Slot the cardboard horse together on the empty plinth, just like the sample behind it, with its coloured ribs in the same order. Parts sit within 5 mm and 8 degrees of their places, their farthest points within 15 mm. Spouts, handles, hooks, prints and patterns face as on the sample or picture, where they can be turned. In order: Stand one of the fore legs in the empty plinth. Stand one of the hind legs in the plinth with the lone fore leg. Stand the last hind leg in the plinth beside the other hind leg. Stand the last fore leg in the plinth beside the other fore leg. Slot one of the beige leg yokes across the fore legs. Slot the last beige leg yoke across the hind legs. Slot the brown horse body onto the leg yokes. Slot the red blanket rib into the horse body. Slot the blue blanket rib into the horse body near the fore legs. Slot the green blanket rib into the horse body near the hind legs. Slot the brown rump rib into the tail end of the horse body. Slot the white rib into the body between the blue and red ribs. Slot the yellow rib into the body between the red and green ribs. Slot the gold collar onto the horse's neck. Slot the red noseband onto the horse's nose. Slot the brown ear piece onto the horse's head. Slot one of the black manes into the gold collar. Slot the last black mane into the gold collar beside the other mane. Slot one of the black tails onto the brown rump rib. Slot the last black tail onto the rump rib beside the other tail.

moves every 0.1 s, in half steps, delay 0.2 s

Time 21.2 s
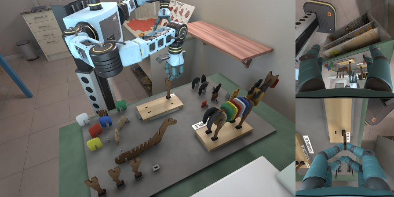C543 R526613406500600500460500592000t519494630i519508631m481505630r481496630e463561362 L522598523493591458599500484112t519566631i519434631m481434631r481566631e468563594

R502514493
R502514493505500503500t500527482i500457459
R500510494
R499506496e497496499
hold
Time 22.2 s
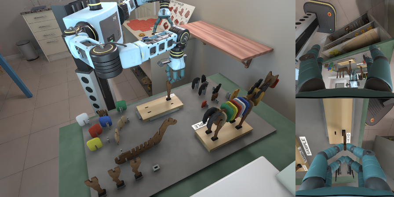C543 R527616405498600504460496592000t519493630i519508630m481505630r481496630e463562362 L522598524493591458599500484112t519566631i519434631m481434631r481566631e468563594

Rt500499500i500501500m500501500r500499500
Rt500497500i500503500m500503500r500497500
Rt500496500i500504500m500504500r500496500
Rt500492500i500508500m500508500r500491500
Rt500491500i500508500m500508500r500491500
Rt500494501i500504501m500507501r500492501
Rt500498501
hold
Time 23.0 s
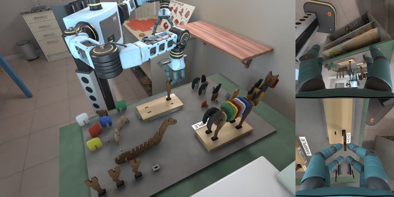C543 R527617405498600504460496592015t519485630i519516631m481513630r481488630e463562362 L522598523493591458599500484112t519566631i519434631m481434631r481566631e468563594

hold
Rm500501500
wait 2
R497484499t500499500i500501500m500501500r500499500
R496468495m500501500
R491444480
R482430460r500499500
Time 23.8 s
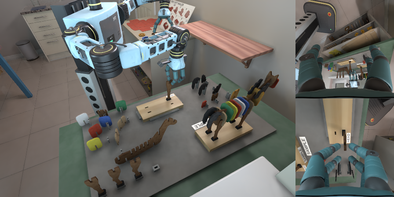C543 R527616405498600504460496592018t519483631i519517632m481517631r481483631e463562362 L522598523493591458599500484112t519566631i519434631m481434631r481566631e468563594

R469438428
R458460400
R450482377
R445496369497500499500e415498453
R444502365
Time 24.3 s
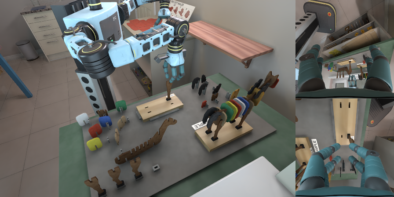C543 R522605394498600504460496592020t519482631i519518632m481518631r481482631e457559358 L522598524493591458599500484112t519566631i519434631m481434631r481566631e468563594

R444504365
R444506365498502501500
R445506367498502501500
R445506367
R445506367
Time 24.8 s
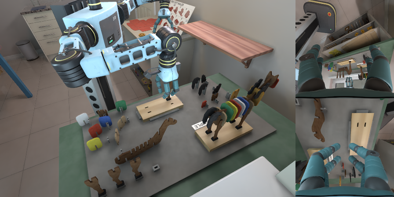C543 R513606368499600503460497592020t519482631i519518632m481518631r481482631e440560349 L522598523493591458599500484112t519566631i519434631m481434631r481566631e468563594

R444506365497500499500
R445506367
R445506367496500499500
R445506367
R447506366496502499500
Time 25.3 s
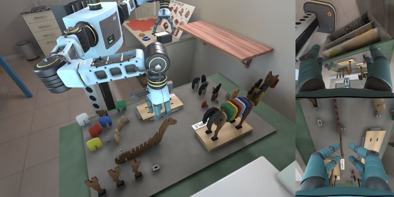C543 R502607341500600503461497592020t519482631i519518632m481518631r481482631e428562346 L522598523493591458599500484112t519566631i519434631m481434631r481566631e468563594

R447506368e487496500
R450508376
R455510391
R466516417
R477520444
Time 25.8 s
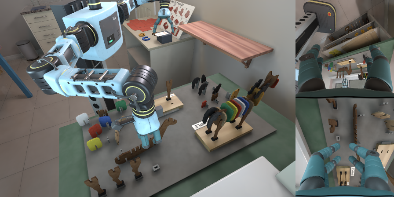C543 R493609316500600502461498592020t519482631i519518632m481518631r481482631e423562346 L522597523493591458599500484112t519566631i519434631m481434631r481566631e468563594

R488516470
hold
hold
hold
hold
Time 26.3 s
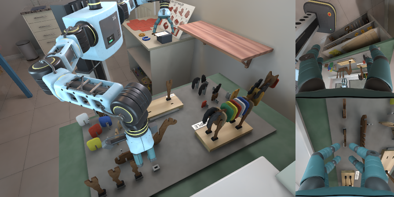C543 R489612306500600501461499592020t519482631i519518632m481518631r481482631e424562346 L522598523493591458599500484112t519566631i519434631m481434631r481566631e468563594

hold
hold
R499498504
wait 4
R499506504497498499500
R500514506
R500524506
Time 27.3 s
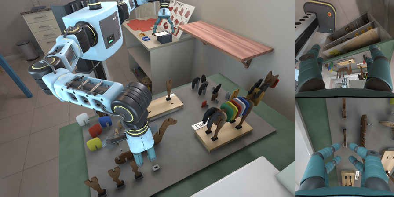C543 R489612306500600501462499592020t519482631i519518632m481518631r481482631e424562346 L522598523493591458599500484112t519566631i519434631m481434631r481566631e468563594

R499528504500498500500
R499526503
R499520503
R499512503
hold
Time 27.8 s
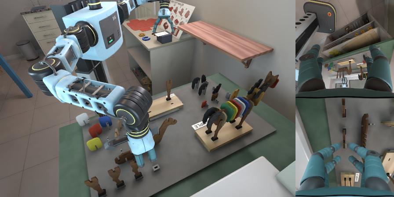C543 R489616307500600500460500592020t519482631i519518632m481518631r481482631e423563346 L522598523493591458599500484112t519566631i519434631m481434631r481566631e468563594

hold
Rt500506500i500494500m500495500r500505500
R498498501
Ri500494500m500495500r500505500
Rt500506500i500493500m500495500r500506500
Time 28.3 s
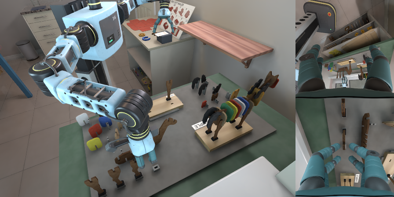C543 R490618307500600500460500592018t519483631i519517632m481517631r481482631e423564346 L522598523493591458599500484112t519566631i519434631m481434631r481566631e468563594

Rt500506500i500494500m500495500r500505500
Rt500506500i500493500m500495500r500505500
Rt500501500i500498499m500495500r500506500
Rt500500499m500495500r500506500
Rt500509496i500486494m500491496r500509496
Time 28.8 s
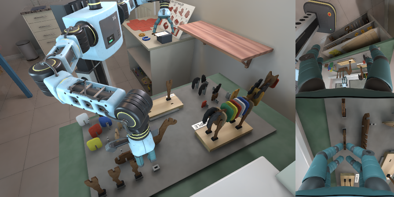C543 R490617307500600500460500592003t519491632i519510632m481510631r481490631e423564346 L522598523493591458599500484112t519566631i519434631m481434631r481566631e468563594

Rt500522488i500469481m500474483r500525483
Rt500531480i500457465m500462467r500538467
Rt500532477i500455460m500460463r500540463
Rm500461464r500539464
hold
Ri500455459
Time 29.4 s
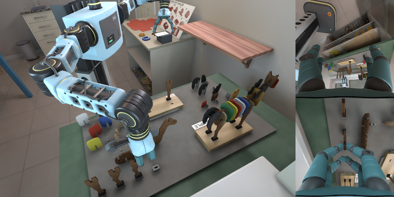C543 R490618307500600500460500592000t519493630i519508632m481505630r481496630e423564346 L522598523493591458599500484112t519566631i519434631m481434631r481566631e468563594

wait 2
R498482501
R499464503
R499436509
R501416521
R502408544
R506410568
R507430597
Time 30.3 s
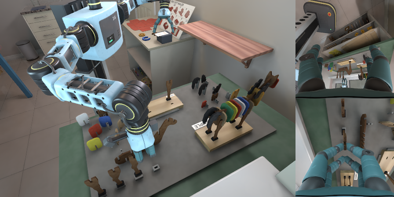C543 R490610308500600500460500592000t519494630i519508632m481505630r481496630e423562346 L522598523493591458599500484112t519566631i519434631m481434631r481566631e468563594

R508454620
R510478636
R510496644
R512506650e492498503
R511510652e503494501
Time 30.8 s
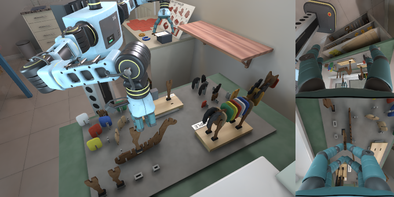C543 R491597326500600499460501592000t519494630i519508632m481505630r481496630e419561346 L522598523493591458599500484112t519566631i519434631m481434631r481566631e468563594

R511512652
R511514652
R510514651
R510516651
R511518646
